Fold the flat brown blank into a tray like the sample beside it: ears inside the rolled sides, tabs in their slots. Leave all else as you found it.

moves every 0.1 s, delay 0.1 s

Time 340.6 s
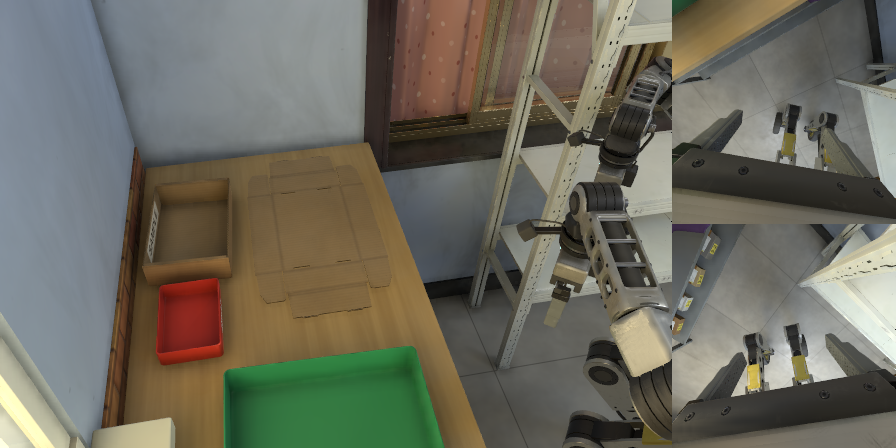C543 R638708473500600500548500588110e680664531 L596696404500600500548500588110e600653333

hold
B495500506
B482500521
B466499539
R501499498 L502499498 B454498551
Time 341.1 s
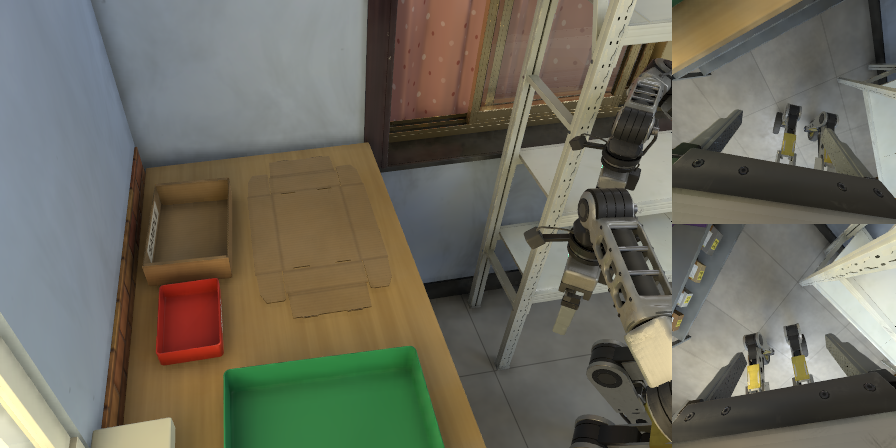C543 R640708467500600500542500591110e679664526 L603696395500600500542500591110e611653324

B451498554
B457498548
B471499534
B488499516
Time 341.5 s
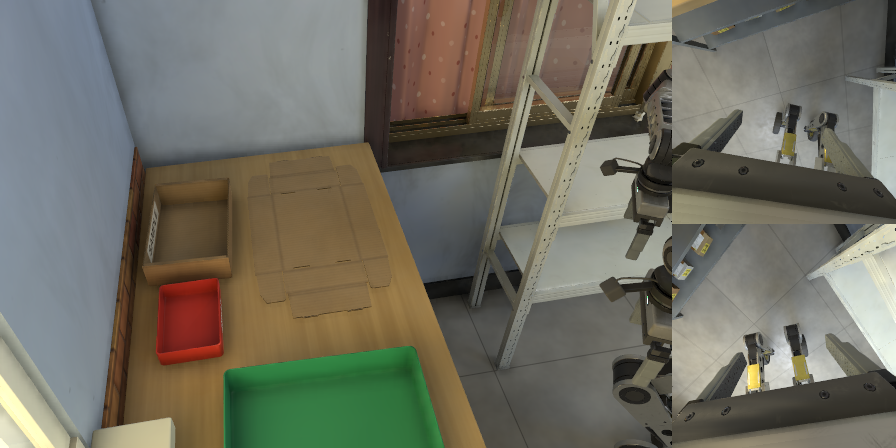C543 R650708450500600500529500596110e679664515 L623696374499600500529500596110e641653305

hold
hold
hold
R501499500 L500500500
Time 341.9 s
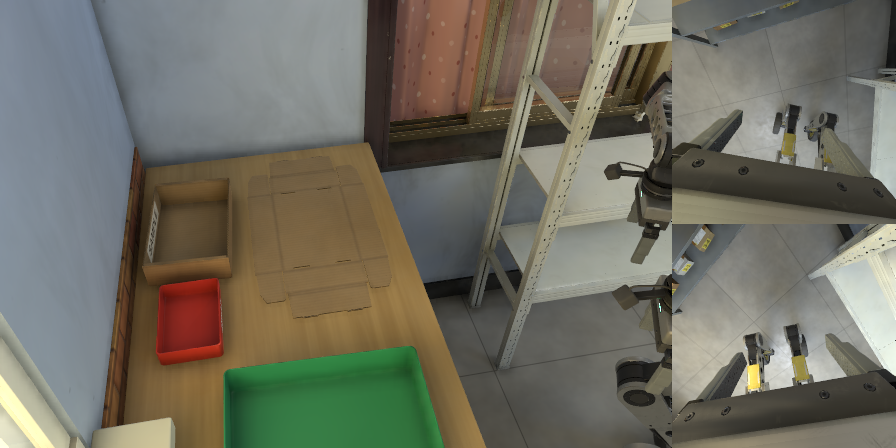C543 R650708450500600500529500596110e679664515 L623696374500600500529500596110e642653305

hold
hold
hold
R494500499499506499492 L501501501500492500500
R488499497498512499483 L501502502500484500495
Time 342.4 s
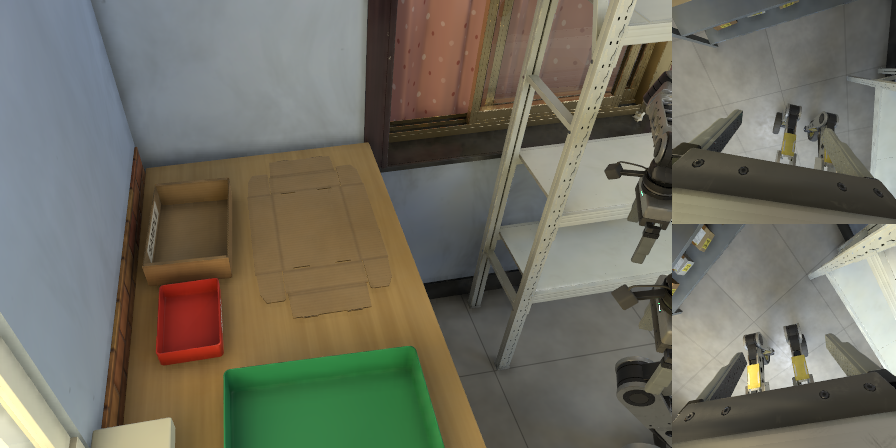C543 R650708450500600500530500595109e679664515 L623696374500600500528500596110e641653305

R482499495498514499500 L501502503501482501500
R479499494498515498492 L502502504501482501500
R477499493497515498500 L502503504500481501500
R476499494497514499491 L502503504500481500496
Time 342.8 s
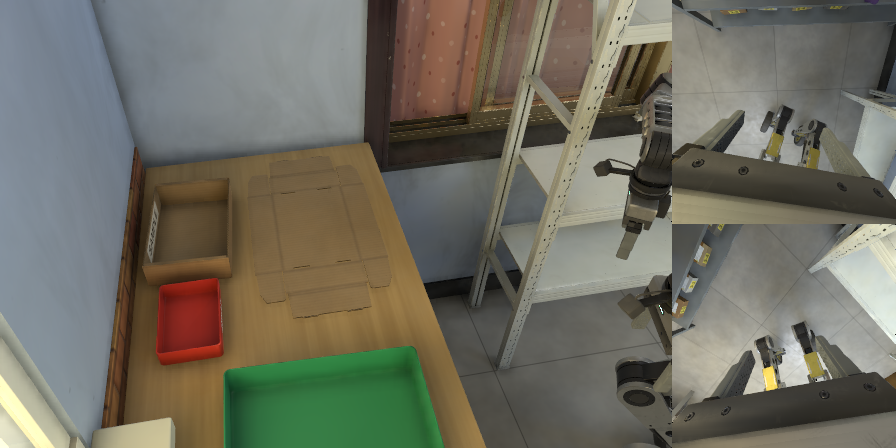C543 R642707448503600496550502587085e675664512 L624697376499600501501499600105e641652306

R476498494498514499500 L502503504501481500500e502495502
R476498493498514499492 L502503504501482501500
R476498493497514499500 L502503504501482501500
R476499494497515499491 L502503504500482500495
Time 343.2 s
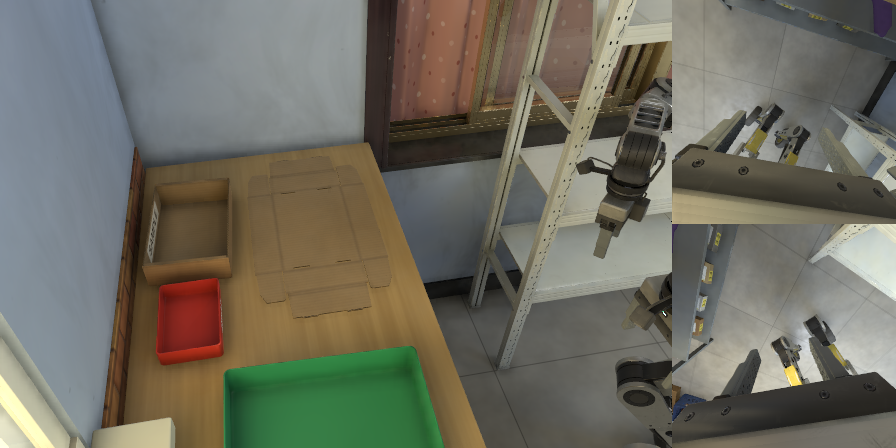C543 R631706445503600492567504574068e670664507 L625699377497600501473498596101e642651307

R476499494498515499500 L502503504500481500500
R476499494498514499492 L502503504501481501500
R476498494497514499500 L502503504501482501500
R476498493497514499491 L502503504501482500496e501493503
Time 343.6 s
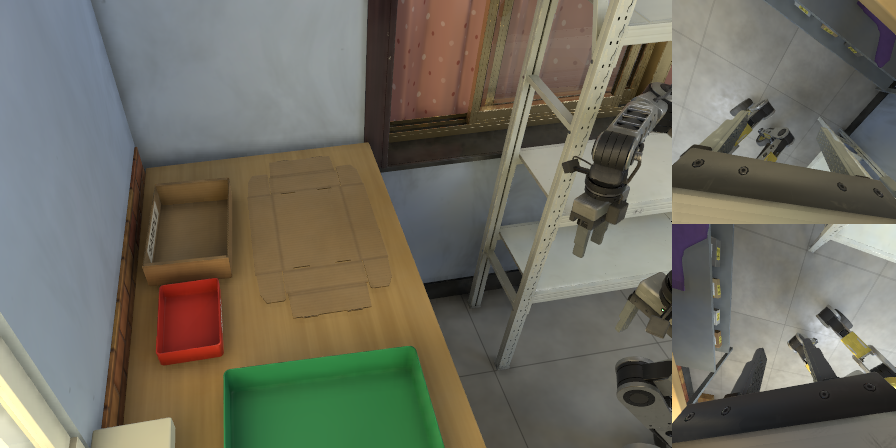C543 R621706442503599488581505558051e666664502 L625700379496600501447497585096e641649308

R476498493498514499500 L503503504500481500500
R476498493498514499492 L503503504500481501497
R476499494497515499500 L502504504501482501500
R476499494497515499491 L502503504501482501500
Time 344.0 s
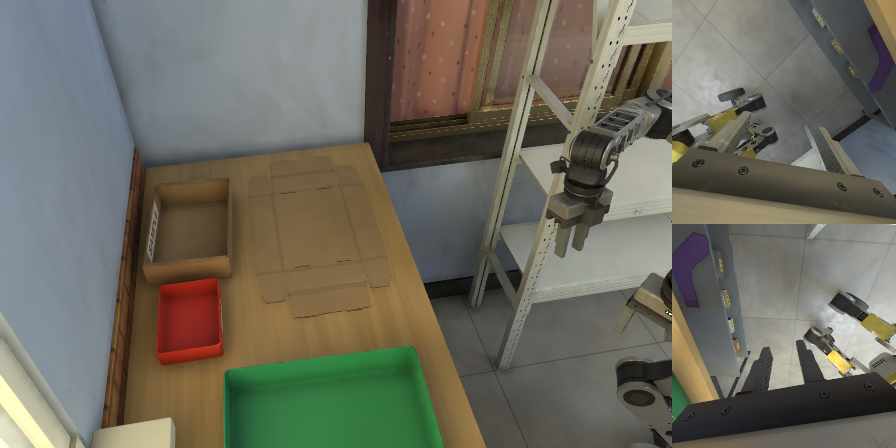C543 R611705440502599483592504539034e662664495 L626701381495600500426496567089e642647310

R476498494498514499500 L502503504500481500500
R476498494498514498492 L502503504500481500496
R476499494498514498500 L502503504501482501500
R477499493497514499492 L502503504501482501497e502493504
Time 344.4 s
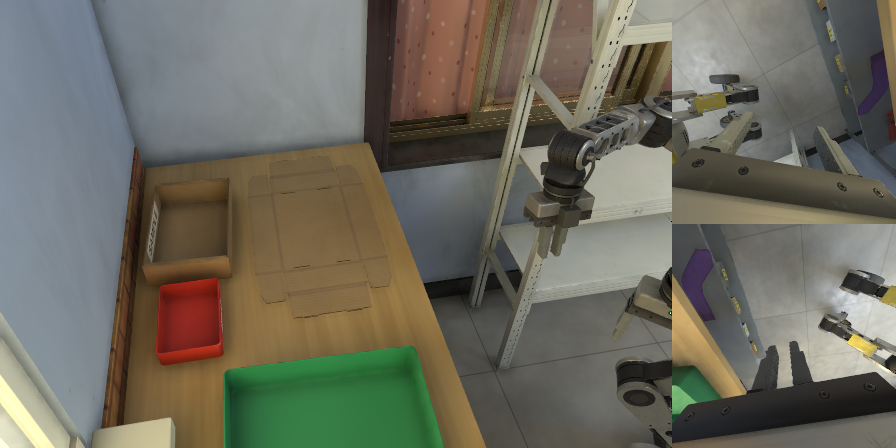C543 R600704437501598479598503518017e658664487 L627703383495600500410496544085e641645312

R478498494497514499500 L502502504501482501500
R480498495498515499491 L502502504500481500500
R485499495498515499500 L501502503500481500500
R489499497498513499500 L500501502501483501500
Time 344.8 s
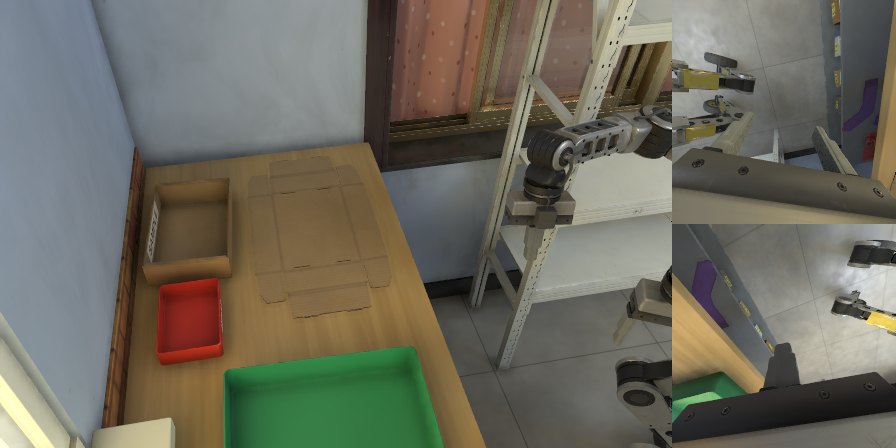C543 R591704434498597476600501496000e655664480 L628704384494600499402494518082e641642314

R494500499498508500500 L501500501501490501500
L501500500500496500497
L500500500500499500497
hold
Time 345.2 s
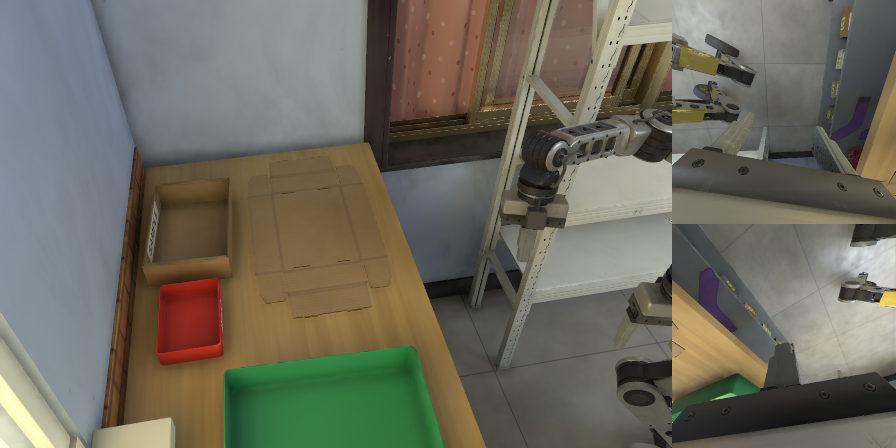C543 R589704434496597474599500487000e655665479 L628704385493600499400493504079e642642314

hold
hold
B503500500
B509500500
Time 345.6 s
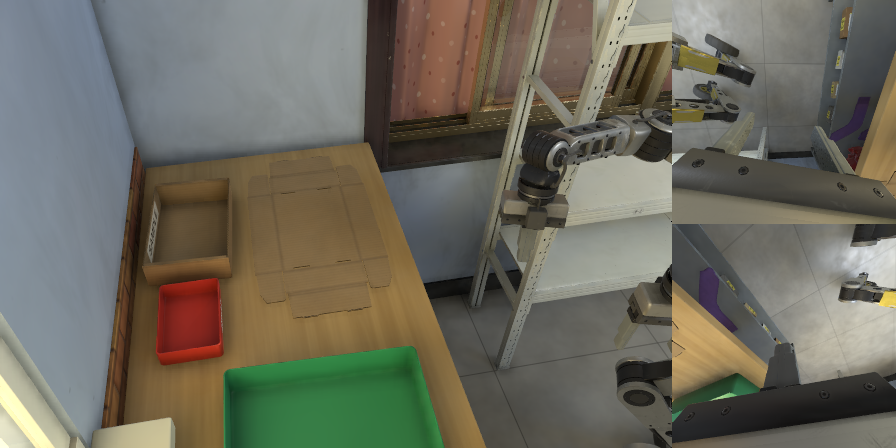C543 R589703434496597474599500487000e654665480 L628704385493600499400493504079e641642314

B517500501
L499501500 B527500501
B536500501
B544500502
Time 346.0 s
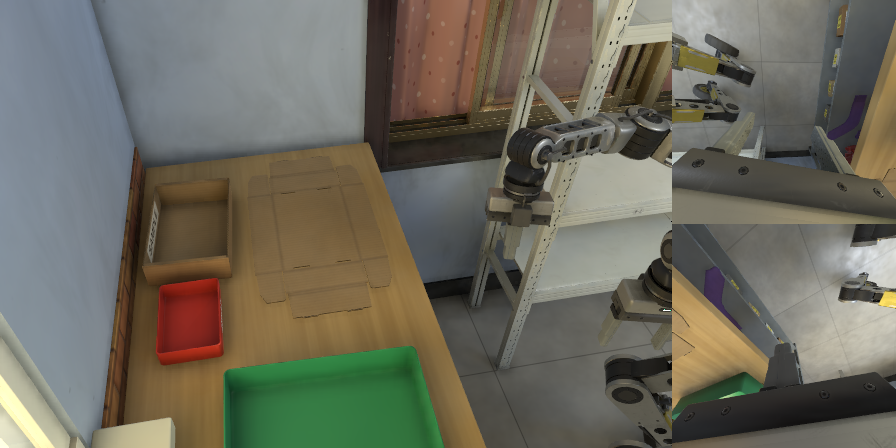C543 R579703437496597474599501487000e644665483 L618704387493600499400493504079e631642317

B550500502
B556500502
B562500503
B566500503
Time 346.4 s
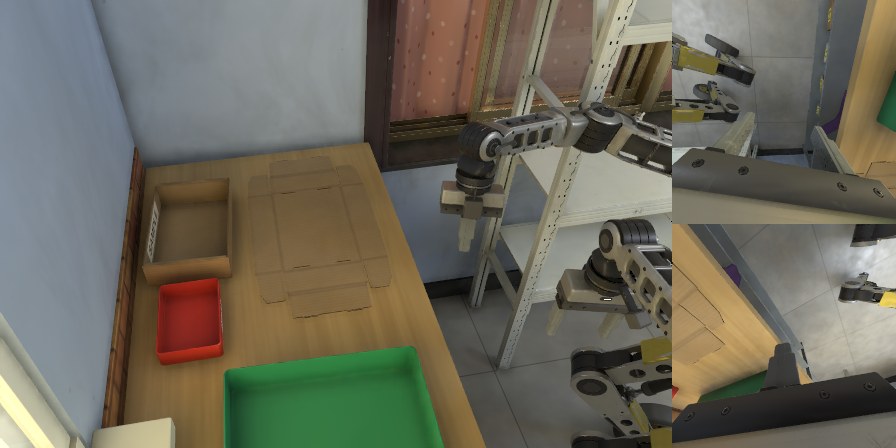C543 R556703443496597474599501488000e621665489 L595704393493600499400493503079e609642323

B569500503
B570500503
B570501503
B569501503
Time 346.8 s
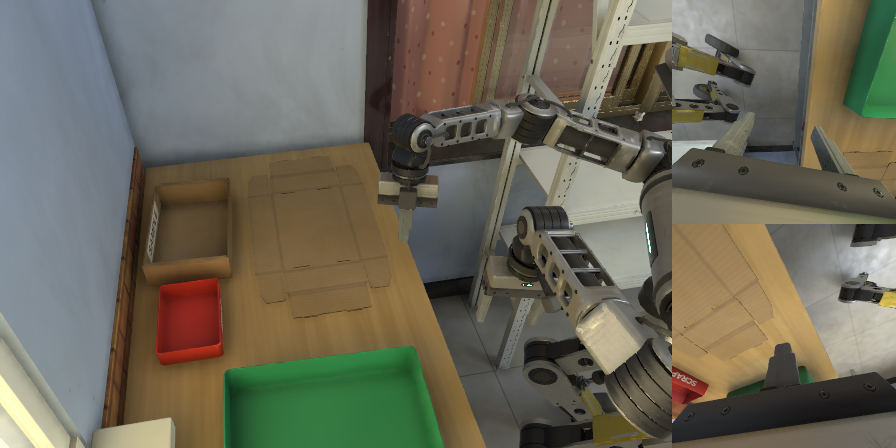C543 R526704450497597474599500489000e591665496 L566704401493600499400493503079e581642331

B567500503
B564500502
B559500502
B553500502
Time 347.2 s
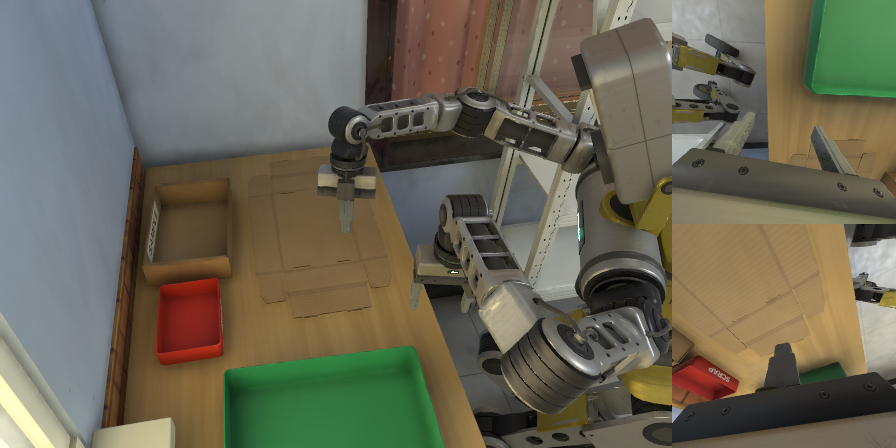C543 R499704456497597474599500489000e564665503 L539704408493600499400493502079e555642338

B546500502
B539500502
B531500502
B523500501
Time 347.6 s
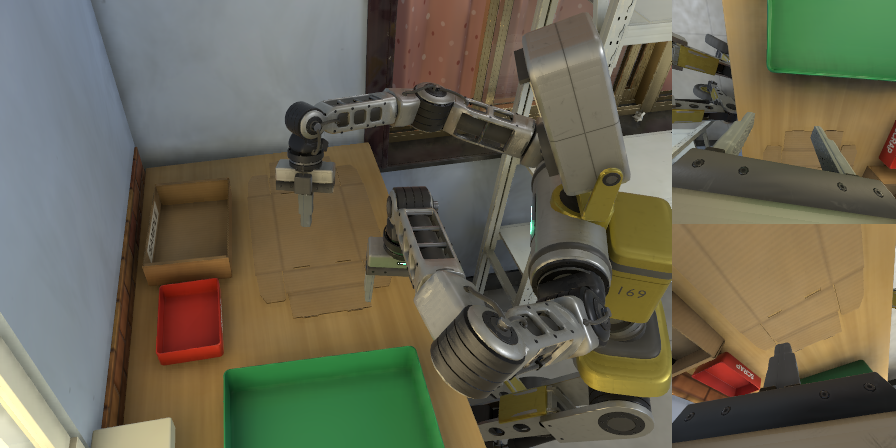C543 R482704460497597474600500490000e546665508 L523704412493600499400493501079e539642342

B513500500
B505500502
B500500513
B499500530
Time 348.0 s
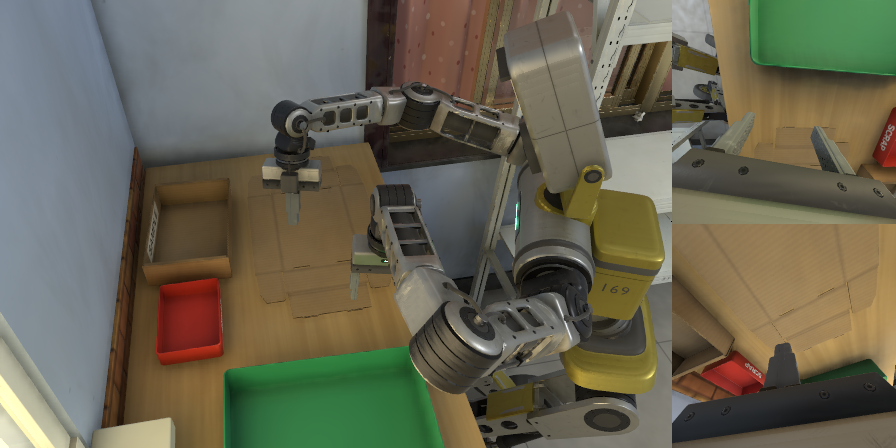C543 R479704459497596474600500491000e542665508 L520704411493600498400493500079e537642342

R500500498 L500500499 B500500547
B500500558
L500500499 B500500562
B500500559
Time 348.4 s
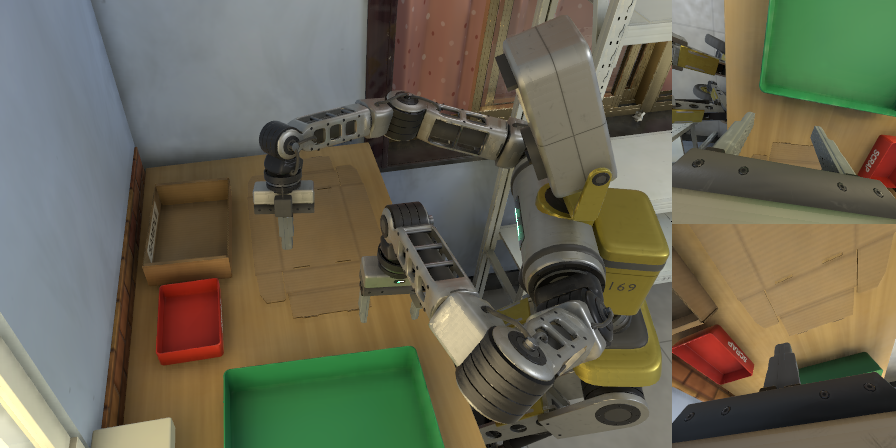C543 R476704437502597474600500507000e531665495 L525704397494600498402493484079e552642331

B501500550
B501500536
L500500501 B500500517
hold
